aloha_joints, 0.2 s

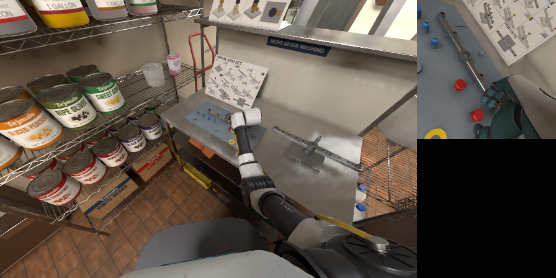R joints 34 2 72 -8 -71 16, 622 -280 931, 0 0 -100, 96 -29 0, 36, tips 15 21 125, 24 72 126, 6 71 126, -10 40 66, -22 39 59. Torso joints 425. Base. Camera 72 -13 1525, 65 -8 -76, -13 -99 0
[0.598, 0.043, 1.265, -0.141, -1.238, 0.288, 0.37, 0.015, 0.021, 0.125, 0.024, 0.072, 0.126, 0.006, 0.071, 0.126, -0.010, 0.040, 0.066, -0.022, 0.039, 0.059, 0.425, 0.000, 0.000, 0.000]

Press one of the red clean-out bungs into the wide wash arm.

[0.589, 0.037, 1.233, -0.151, -1.197, 0.296, 0.33, 0.015, 0.023, 0.125, 0.024, 0.071, 0.126, 0.006, 0.071, 0.125, -0.010, 0.040, 0.066, -0.021, 0.039, 0.059, 0.425, 0.000, 0.000, 0.000]
